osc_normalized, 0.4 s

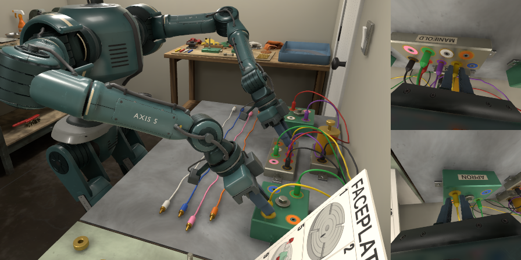R 613 -301 78, 58 22 -78, -35 94 0, 20. L 629 50 53, 60 -12 -79, 20 98 0, 15. Base. Camera 657 -809 484, -33 84 -44, 93 36 0

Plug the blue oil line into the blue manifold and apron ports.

[-0.018, -0.007, 0.018, 0.000, 0.000, 0.000, 0.59, -0.021, 0.007, 0.031, 0.000, 0.000, 0.000, 0.59, 0.000, 0.000, 0.000]
